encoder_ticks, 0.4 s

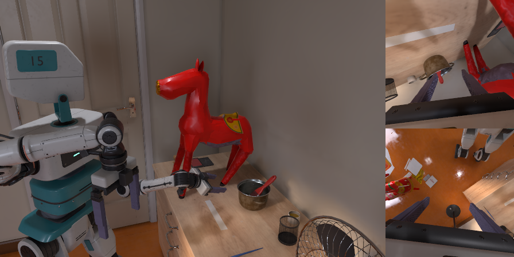R joints 129 34 -114 74 -60 98 -145, 516 -241 422, 0 0 -100, 0 100 0, 128. L joints 19 -6 3 94 -63 -80 35, 532 442 163, 31 84 -45, -79 49 36, 76. Torso joints 363. Camera 1031 -807 980, -42 83 -37, 89 45 -1
3511,2432,750,2887,1368,3165,403,128,2260,1976,2087,3123,1327,1137,2442,76,363

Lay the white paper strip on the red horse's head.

3511,2433,750,2889,1368,3164,403,128,2224,2044,2011,3151,1448,1097,2501,73,363
